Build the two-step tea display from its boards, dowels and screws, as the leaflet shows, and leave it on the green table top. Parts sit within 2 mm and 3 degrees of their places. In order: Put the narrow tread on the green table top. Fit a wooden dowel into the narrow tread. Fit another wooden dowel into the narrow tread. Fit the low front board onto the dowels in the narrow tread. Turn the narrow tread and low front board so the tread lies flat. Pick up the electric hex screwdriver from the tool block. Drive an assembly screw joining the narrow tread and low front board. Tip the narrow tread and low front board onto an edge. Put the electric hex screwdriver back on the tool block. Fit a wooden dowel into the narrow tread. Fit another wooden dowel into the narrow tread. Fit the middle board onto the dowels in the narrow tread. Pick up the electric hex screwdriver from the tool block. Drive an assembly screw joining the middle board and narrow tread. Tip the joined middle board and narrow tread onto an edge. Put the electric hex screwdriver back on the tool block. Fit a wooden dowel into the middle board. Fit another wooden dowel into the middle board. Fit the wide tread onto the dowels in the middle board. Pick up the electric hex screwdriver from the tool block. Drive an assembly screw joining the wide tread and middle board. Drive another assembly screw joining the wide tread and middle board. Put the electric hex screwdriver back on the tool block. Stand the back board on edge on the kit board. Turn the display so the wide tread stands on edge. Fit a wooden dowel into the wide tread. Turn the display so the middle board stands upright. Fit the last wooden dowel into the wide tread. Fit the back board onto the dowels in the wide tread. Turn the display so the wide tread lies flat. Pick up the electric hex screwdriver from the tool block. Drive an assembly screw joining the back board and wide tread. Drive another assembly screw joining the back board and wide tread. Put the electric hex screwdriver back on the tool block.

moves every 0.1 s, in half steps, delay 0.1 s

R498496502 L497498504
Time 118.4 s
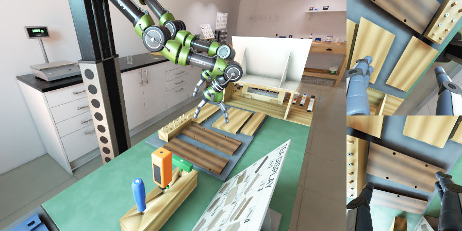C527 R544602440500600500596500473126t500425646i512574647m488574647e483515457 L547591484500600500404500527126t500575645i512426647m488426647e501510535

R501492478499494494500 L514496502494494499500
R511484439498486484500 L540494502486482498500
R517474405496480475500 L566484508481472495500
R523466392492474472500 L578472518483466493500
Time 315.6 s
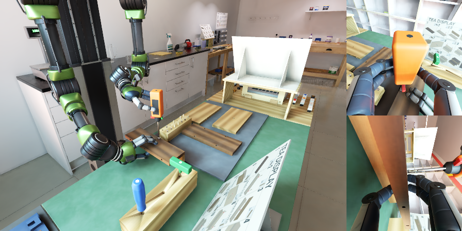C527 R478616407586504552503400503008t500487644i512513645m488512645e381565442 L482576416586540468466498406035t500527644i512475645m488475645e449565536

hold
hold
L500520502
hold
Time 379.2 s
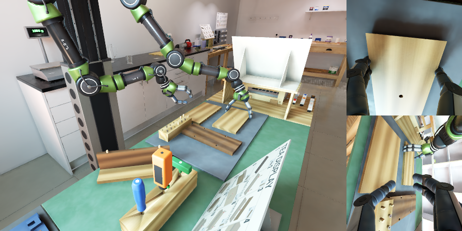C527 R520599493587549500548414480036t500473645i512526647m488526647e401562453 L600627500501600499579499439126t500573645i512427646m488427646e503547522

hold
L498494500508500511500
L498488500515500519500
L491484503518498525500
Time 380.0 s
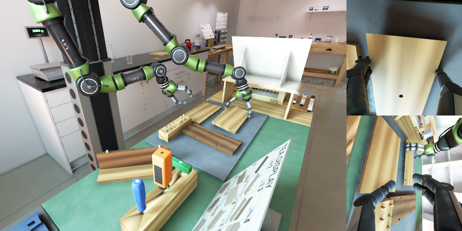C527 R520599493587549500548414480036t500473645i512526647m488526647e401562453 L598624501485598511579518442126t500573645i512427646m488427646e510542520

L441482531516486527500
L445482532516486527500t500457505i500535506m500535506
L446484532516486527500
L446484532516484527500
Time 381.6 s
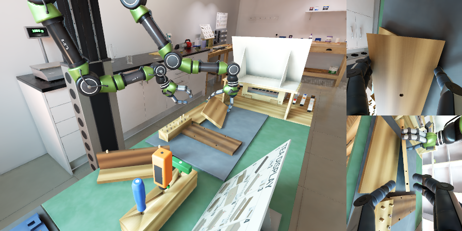C527 R520599493587549500548414480036t500473645i512526647m488526647e401562453 L573618516453586519579551466126t500573645i512428646m488428646e500549523

R502500500
R528512500
R559526499502500502500
R579536498
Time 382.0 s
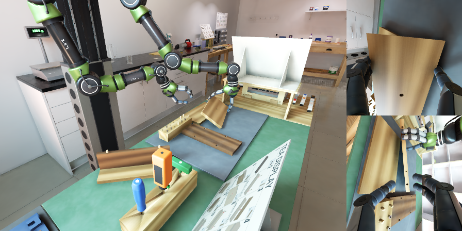C527 R522599493587548500547414480036t500473645i512526647m488526647e403562454 L573618516453586520579551466126t500573645i512428646m488428646e500549523

R585538499501500504500
R581538498
R575538499502500502500
R571538497
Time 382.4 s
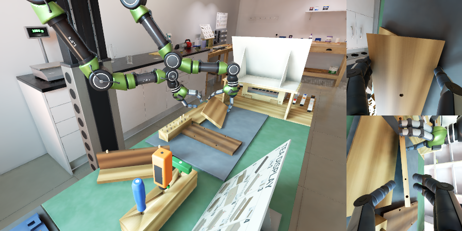C527 R539607493586550500549415480036t500473645i512526647m488526647e420555459 L573618516453586520579551466126t500573645i512427646m488428646e500549523

R567538498
R559534497
R547528499
R526516500
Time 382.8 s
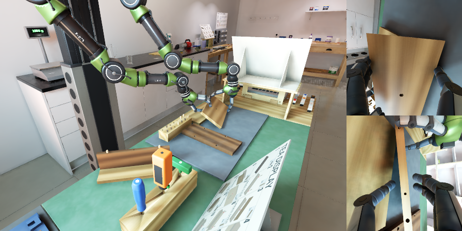C527 R550614492586551500549416479036t500473645i512526647m488526647e431548461 L573618516453586520579551466126t500573645i512427646m488428646e500550523

hold
hold
Rt500504500i500496500m500495500
R498498500i500495500m500494500
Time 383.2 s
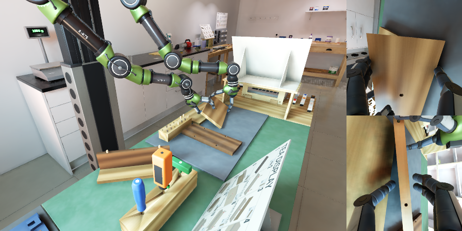C527 R554616492586551500550416479036t500473645i512526647m488526647e436544462 L573618516453586520579551466126t500573645i512428646m488428646e500550523

Rt500504500i500495500m500494500
Rt500504500i500495500m500494500
Rt500504500i500495500m500494500
Rt500504500i500495500m500494500
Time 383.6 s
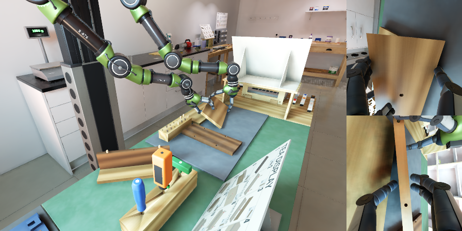C527 R554616492586551500550416479025t500478645i512520647m488519647e437544462 L573618516453586520579551466126t500573645i512428646m488428646e500550523

Rt500504500i500495500m500494499
Rt500504500i500495500m500497499
Rt500504500i500495500m500499499
Rt500504501i500499500
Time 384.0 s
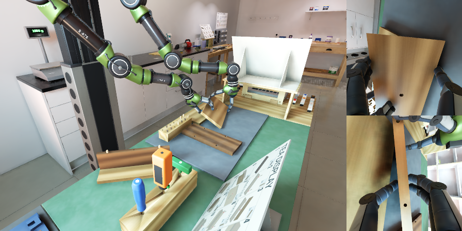C527 R554616492586551500550416479015t500483645i512515647m488515647e437544462 L573618516453586520579551466126t500573645i512428646m488428646e500550523

Rt500504501
Rt500507497i500492497m500494498
Rt500522487i500478490m500480491
Rt500535475i500467482m500468483
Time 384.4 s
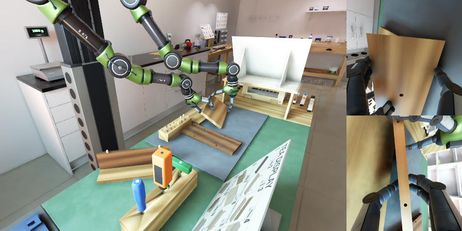C527 R554616492586551500550416479011t500487645i512514647m488515646e437544462 L573618516453586520579551466126t500573645i512428646m488428646e500550523

Rt500537472i500465479m500466481
Ri500465479
hold
hold
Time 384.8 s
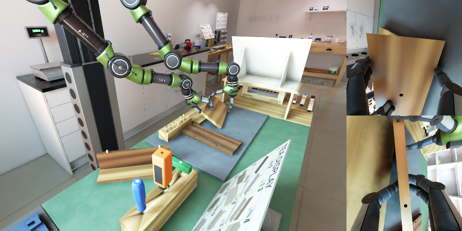C527 R554616492586550500549416479008t500488644i512513646m488513646e437544462 L573618516453586520579551466126t500573645i512427646m488427646e500550523

hold
hold
hold
hold
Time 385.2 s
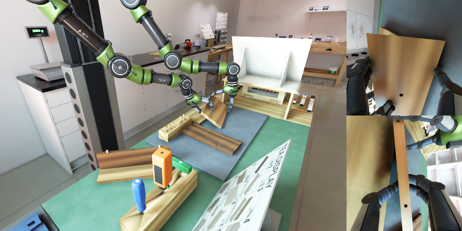C527 R554616492586550500549416479008t500488644i512513646m488513646e437544462 L573618516453586520579551466126t500573645i512427646m488427646e500550523

hold
hold
hold
hold
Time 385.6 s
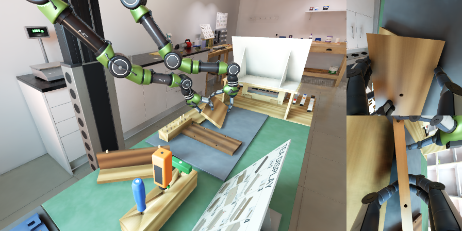C527 R554616492586550500549416479008t500488644i512513646m488513646e437544462 L573618516453586520579551466126t500573645i512427646m488427646e500550523

Lt500471506i500524506m500524506
Lt500491503i500508503m500508503
Lt500501500i500499500m500499500
Lt500502500i500498500m500498500
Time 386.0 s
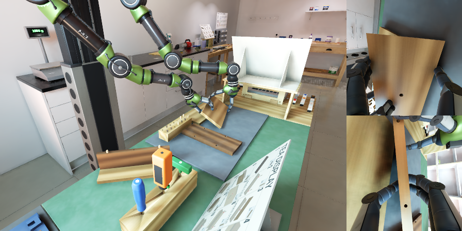C527 R554616492586550500549416479008t500488644i512513646m488513646e437544462 L573618516453586520579551466126t500573645i512427646m488427646e500550523

Lt500504499i500498499m500498499
Lt500505499i500497499m500497499
Lt500510495i500494496m500494496
Lt500511494i500495497m500495497
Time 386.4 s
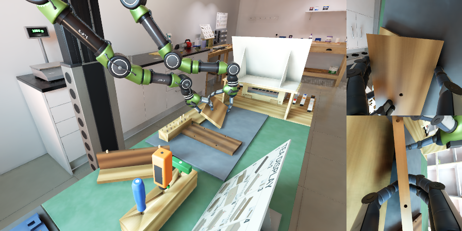C527 R553616492586550500549416479008t500488644i512513646m488513646e437544462 L573618516453586520579551467126t500574645i512423645m488423645e500549523

Lt500512493i500497498m500497498
Lt500510495
Lt500508496
hold
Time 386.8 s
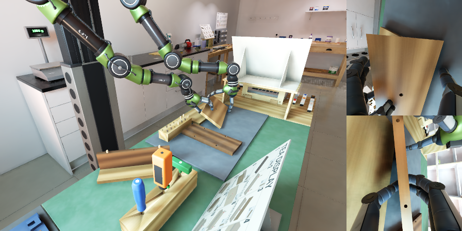C527 R554616492586550500549416479008t500488644i512513646m488513646e437544462 L573618516453586520579551466126t500583641i512419642m488419642e500549523

hold
L500502500t500503498
hold
hold
